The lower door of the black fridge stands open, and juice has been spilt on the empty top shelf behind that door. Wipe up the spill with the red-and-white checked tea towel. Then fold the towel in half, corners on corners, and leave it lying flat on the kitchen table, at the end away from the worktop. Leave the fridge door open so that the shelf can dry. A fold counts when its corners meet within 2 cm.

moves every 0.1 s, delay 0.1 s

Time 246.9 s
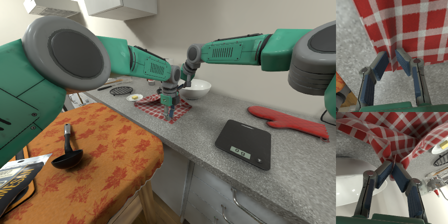C531 R515553406467582547409459508003e575505306 L503581371500600500562500578015e459505301 E500531

hold
hold
hold
hold
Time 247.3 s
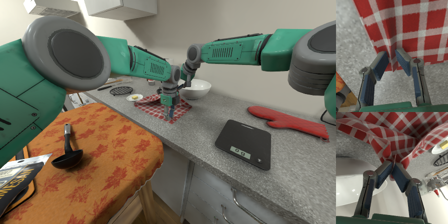C531 R515553406467582547409459508003e575505306 L503581371500600500562500578015e459505301 E500531

hold
hold
hold
hold
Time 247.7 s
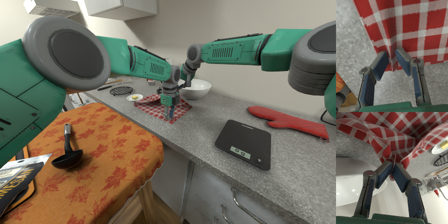C531 R515553406467582547409459508003e575505306 L503581371500600500562500578015e459505301 E500531

hold
hold
hold
hold
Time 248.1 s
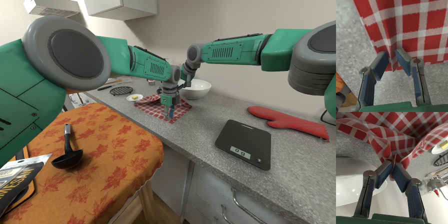C531 R515553406467582547409459508003e575505306 L503581371500600500562500578015e459505301 E500531

hold
hold
hold
hold
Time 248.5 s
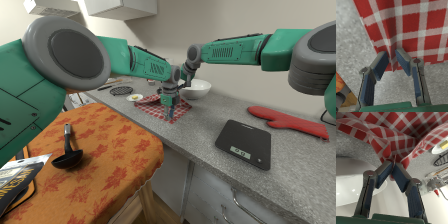C531 R515553406467582547409459508003e575505306 L503581371500600500562500578015e459505301 E500531

hold
hold
L499498498500500500492
L499497498500500500492
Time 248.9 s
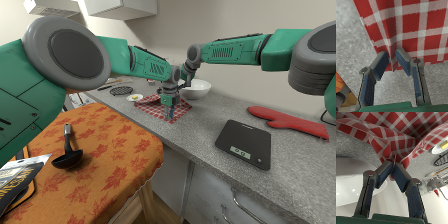C531 R515553406467582547409459508003e575505306 L503581371500600500562500578015e459505301 E500531

L498496498500500500492
L498496498
L499496499500500500495
L499497499
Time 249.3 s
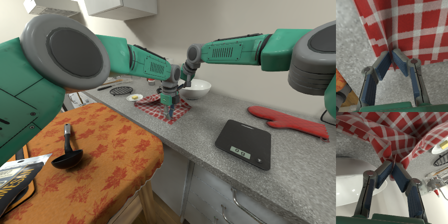C531 R515553406467582547409459508003e575505306 L503580371500600500562500578004e459505301 E500531

L499498498
hold
L499497498
R499498498500502501500 L499496498
